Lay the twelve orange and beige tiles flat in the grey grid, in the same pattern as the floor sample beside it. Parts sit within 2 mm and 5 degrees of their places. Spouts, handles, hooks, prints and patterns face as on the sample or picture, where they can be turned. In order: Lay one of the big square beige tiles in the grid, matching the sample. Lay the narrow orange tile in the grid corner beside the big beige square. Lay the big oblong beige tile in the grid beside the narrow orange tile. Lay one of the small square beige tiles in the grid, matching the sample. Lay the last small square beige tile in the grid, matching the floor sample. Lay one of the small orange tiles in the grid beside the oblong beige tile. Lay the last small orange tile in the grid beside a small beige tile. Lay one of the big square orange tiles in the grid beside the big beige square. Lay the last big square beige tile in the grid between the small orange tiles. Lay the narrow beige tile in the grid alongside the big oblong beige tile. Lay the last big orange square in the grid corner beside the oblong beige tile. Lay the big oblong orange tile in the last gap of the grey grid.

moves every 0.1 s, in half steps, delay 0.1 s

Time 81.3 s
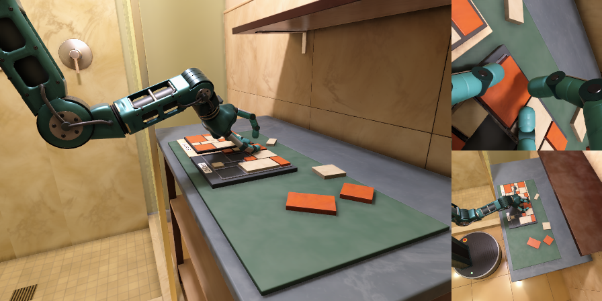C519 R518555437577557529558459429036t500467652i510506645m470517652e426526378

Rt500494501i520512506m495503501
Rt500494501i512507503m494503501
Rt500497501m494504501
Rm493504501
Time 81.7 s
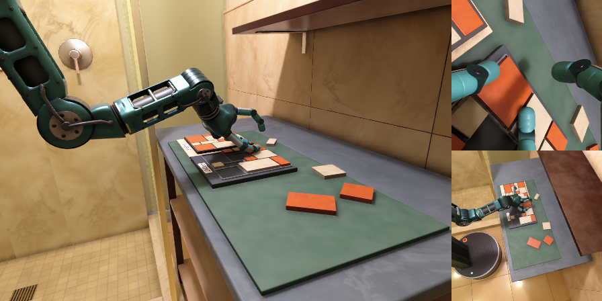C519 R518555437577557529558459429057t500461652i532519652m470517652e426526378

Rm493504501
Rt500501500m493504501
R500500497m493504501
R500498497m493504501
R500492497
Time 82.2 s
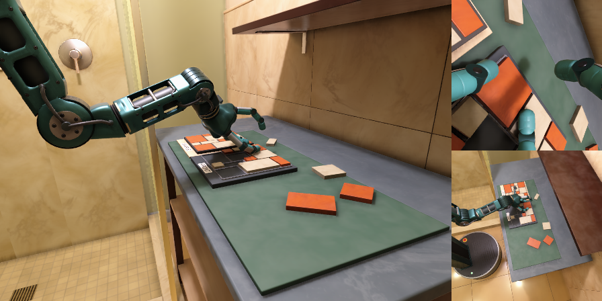C519 R518555437577557529558459429061t500461653i534519653m466520652e426526378

R506484494500502500500m495503501
R514476489500504500500m498501501
R532476472500506500500m503498500
R551482455500506500500
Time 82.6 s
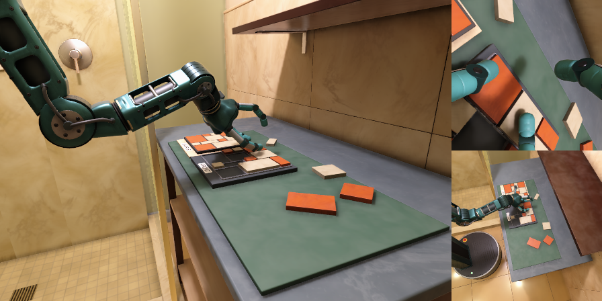C519 R520551435577557528556459428065t500461653i534519653m461522653e427526379

R568490438501506499500m504498499
R577494430501504499500
R578502425500504500500
R578504425499506499500
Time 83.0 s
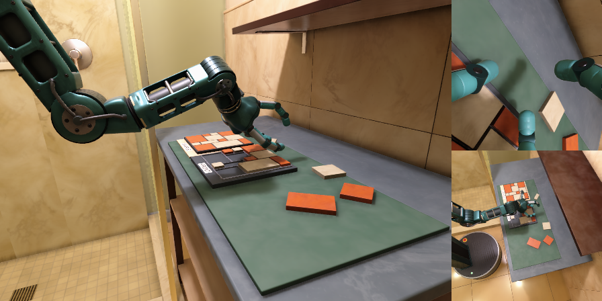C519 R534550422578557526554459426062t500461653i534519653m465520652e435523377

R580508427499506499500
R578512428501506499500
R571514435501506499500
R558516445500506500500
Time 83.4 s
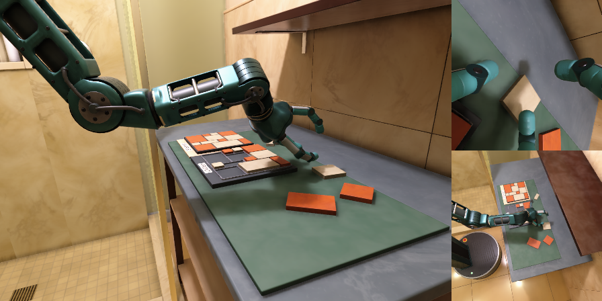C519 R551552407580556523550459424062t500461653i534519653m465520652e447518373

R541516461499506499500
R525516477
R510510490
hold
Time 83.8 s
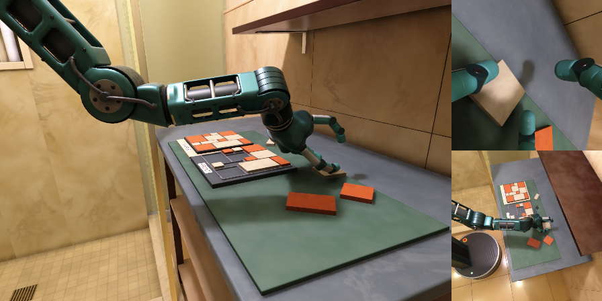C519 R559555399581555520548458423062t500461653i534519653m465520652e454513370

hold
R499516501
R499528501500500503500
R499524501
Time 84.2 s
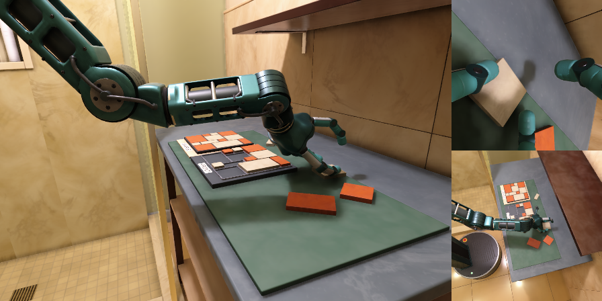C519 R559557399581556520548458423062t500461653i534519653m465520652e455513370

hold
hold
hold
Rt500506500i495497500m505497500
Rt500512500i490494500m509495500
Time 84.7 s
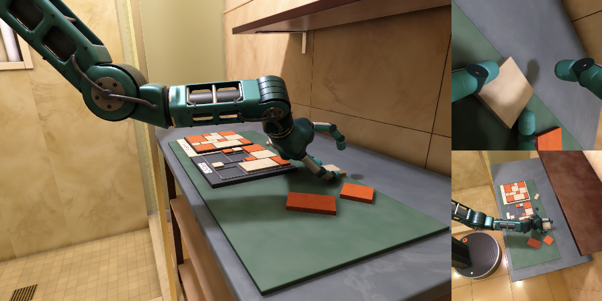C519 R559559399580556520548459423062t500461653i534519653m465520652e455512370

Rt500506500i496498500m501499500
Rt500509497i491495497m511494497
Rt500515494i483490492m522488492
Rt500519492i478487489m527485489
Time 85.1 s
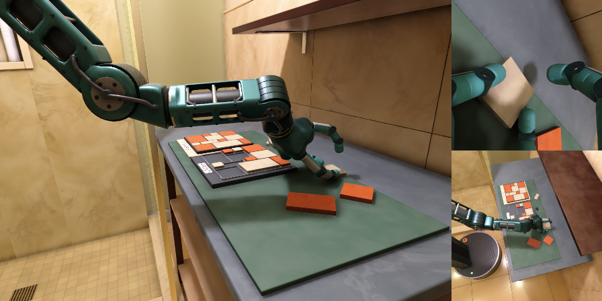C519 R559559399580556520548459422048t500468652i525514651m469518652e455512370

Ri484491493
Ri493496497
R500500500i499499501
R500494500
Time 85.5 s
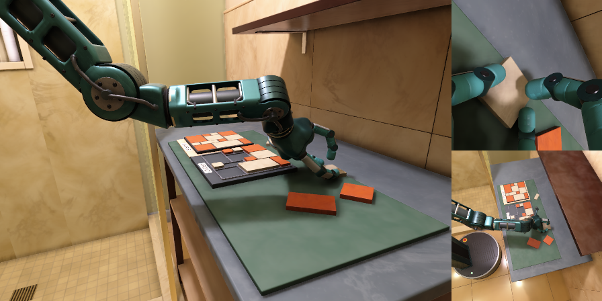C519 R559559399580556520548459422033t500468652i507504643m469518652e455512370

R499484501
R494472503501498499500
R481464509501496499500
R463460519500496500500
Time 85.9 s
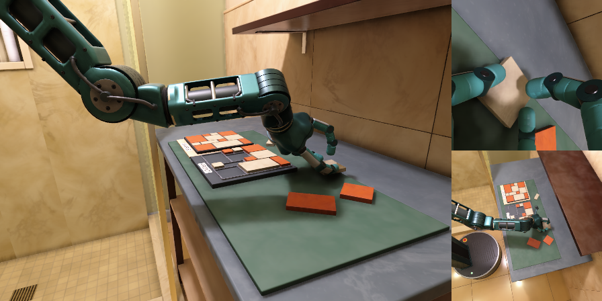C519 R558555400580556521549459423034t500468652i507504644m469518653e454513370

R444464528500496500500
R427472536499494499500
R417482540499494499500
R416490542500496500500
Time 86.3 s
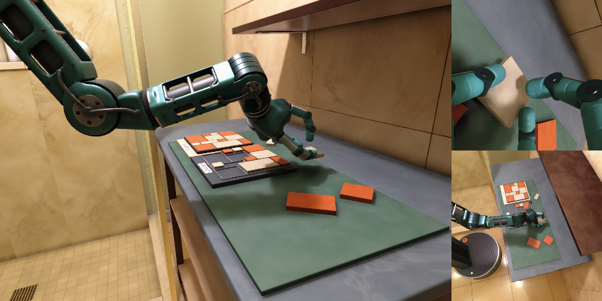C519 R545548406579556523551459425034t500468652i507504644m469518653e445519372

R416496542500496500500
R414500543500494500500
R414504543501494499500
R416506542501494499500
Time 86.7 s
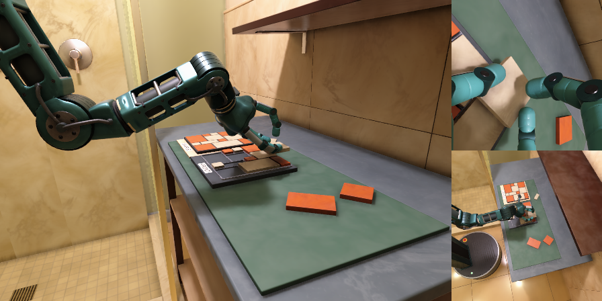C519 R527548415578556526554459427034t500468652i507504644m469518653e431525373

R421508539
R430510534501496501500
R446512527501494501500
R464512518
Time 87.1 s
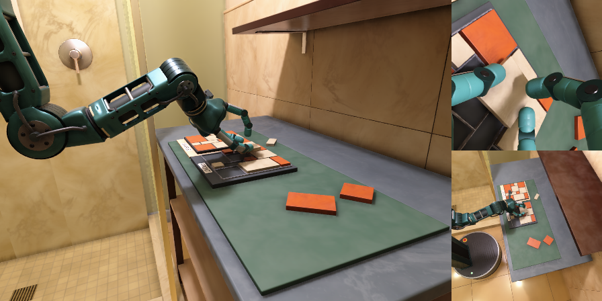C519 R511550423578556529556459428034t500468652i507504644m469518653e418528372

R479510509
hold
R499500501
hold
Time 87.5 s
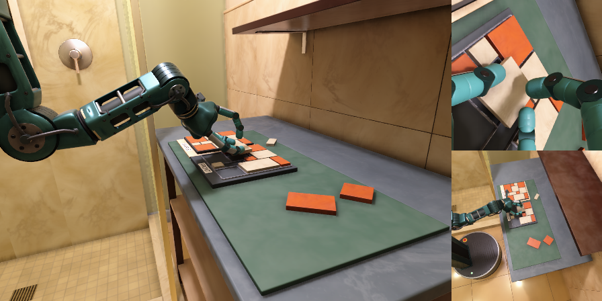C519 R507551425577556530557459429034t500468652i507504644m469518653e413529371

hold
R501506501496500504500
R501512501496500507500
R501516501497500506500
R500518500
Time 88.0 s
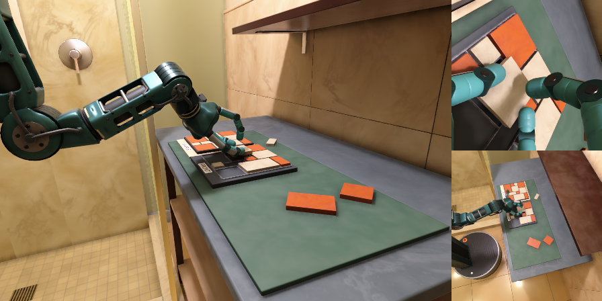C519 R507553425575559529558460430034t500468652i507504644m469518653e415529372

R500514500
R499510499
hold
hold
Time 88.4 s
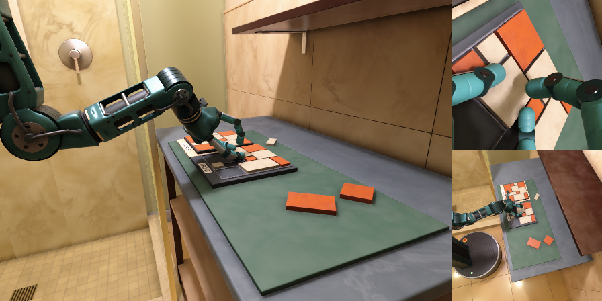C519 R507556425575559529559460430034t500468652i507504644m469518653e415529372

hold
R500500500t500517494i502501501m523487491
Rt500508497i512507505m513493496
Rt500497499i523513507m501499499
Rt500493500i524514507m497502500
Rt500492501m496502500
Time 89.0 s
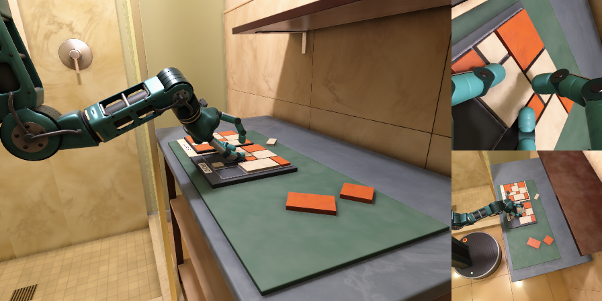C519 R507556425575559529559460430041t500467652i517510649m470517653e415529372

Rt500492501
Rt500492501
Rt500492501
Rt500492501
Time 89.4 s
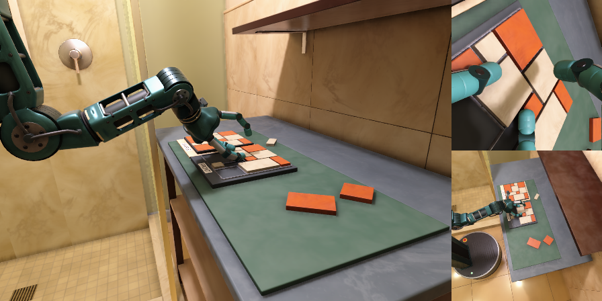C519 R508555424575559529558460430059t500464652i533519653m466520652e415529372

Rt500492501
R498500504t500491502
R498496504
R500490506499504501500
R503484509499512501500t500494501
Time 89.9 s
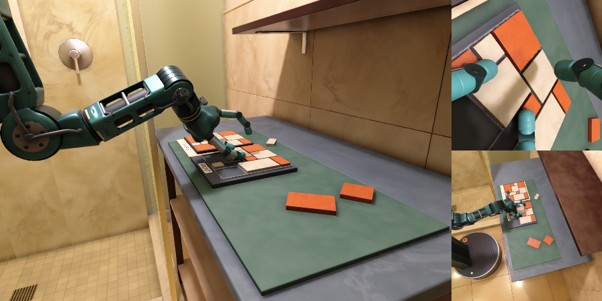C519 R508554425575559528558460429063t500459653i533519653m466520652e415529372

R514478520499520499500t500497500
R527478537500526497500t500504499
R538484558500530497500t500506499
R548492570500530497500
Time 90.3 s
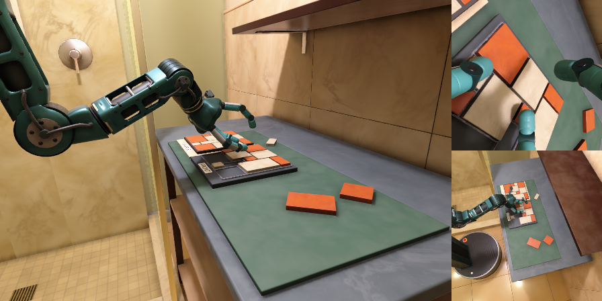C519 R512550430579559516547459422064t500457653i533519653m466520652e418528375

R553498579500530497500
R555502578501530499500
R555506578501532499500t500501500
R555512578500532497500
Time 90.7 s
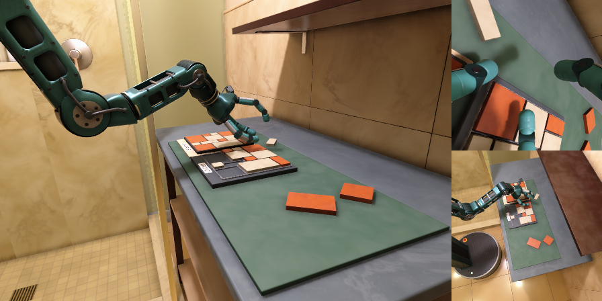C519 R523550445582558498527458413062t500460653i533519653m466520652e429523388

R551514573500530497500
R545516565501530499500
R536518549501526499500
R523518530501520499500
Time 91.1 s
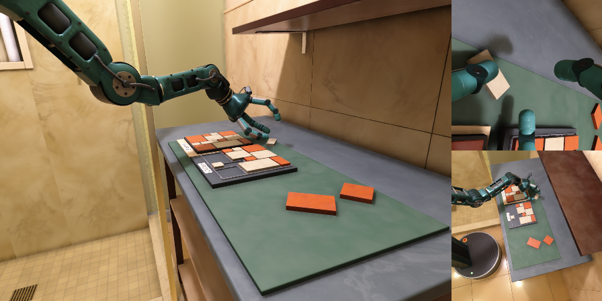C519 R533553459580556480506458409061t500461653i533519653m466520652e441511405

R511514514500512500500
hold
R500502500
hold
